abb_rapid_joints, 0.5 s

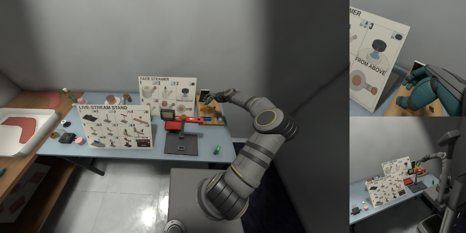R joints 45 50 42 84 11 25 -22, 621 -32 954, 1 47 -88, 100 -1 1, 25, tips 13 21 104, 20 58 106, 5 58 105. Torso joints 577. Base. Head 2 52. Camera 16 161 1543, 62 2 -78, 4 -100 0
MoveAbsJ [45.1,50.5,42.3,84.1,10.8,24.7,-22.3], vmax, fine, tool0;
g_MoveTo 24.6;
Set_thumb [13.1,20.9,104.3];
Set_index [20.1,58.3,105.8];
Set_middle [5.5,57.9,105.3];
Set_torso [577.3];
Set_base [0.0,0.0,0.0];
Set_head [2.3,51.6];

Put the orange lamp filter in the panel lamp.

MoveAbsJ [42.8,62.0,40.8,71.5,9.9,28.3,-24.9], vmax, fine, tool0;
Set_thumb [13.1,20.4,104.3];
Set_index [20.2,57.5,105.4];
Set_middle [5.4,57.7,105.3];
Set_base [0.1,0.0,0.0];
Set_head [2.1,51.4];
